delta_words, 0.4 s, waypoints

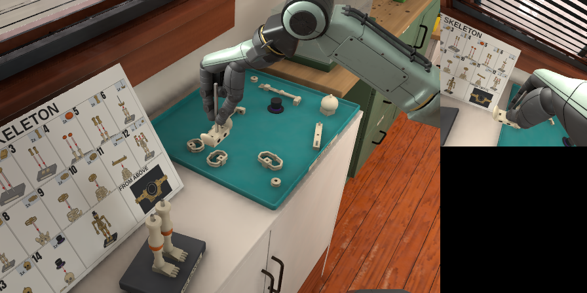R -5 479 691, -15 98 -13, -73 -2 68, 0, tips 19 47 148, 22 66 150, 8 54 76, -13 52 67. Camera 694, 0 63 78, 100 0 0

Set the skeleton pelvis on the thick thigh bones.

R left 29 up 19 near 90 ccw 6t503509497i502491497m500500500r500500500
